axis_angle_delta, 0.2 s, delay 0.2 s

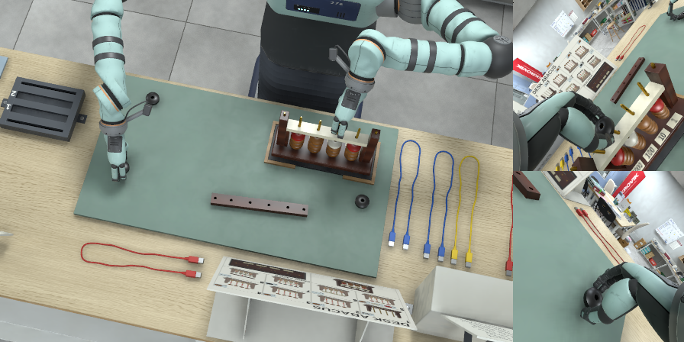R 635 -411 876, 0 0 -100, 99 14 0, 38, tips 13 14 105, 18 64 105, 3 64 105. L 497 89 1033, 0 0 -100, -99 16 0, 27, tips 13 -19 104, 18 -58 105, 3 -58 105. Base. Camera 1327 0 2583, -40 -5 -92, -18 98 3

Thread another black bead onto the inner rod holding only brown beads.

right position: 0.0 -0.1 0.0; gripper: 1.4; thumb: 0.0 0.7 0.0; index: 0.0 -0.9 0.0; middle: 0.0 -0.8 0.0
left position: 0.1 0.0 -3.2; gripper: 1.2; thumb: 0.1 -1.5 -0.4; index: -0.1 1.0 -0.2; middle: 0.1 0.5 -0.1
base: 0.0 0.0 0.0
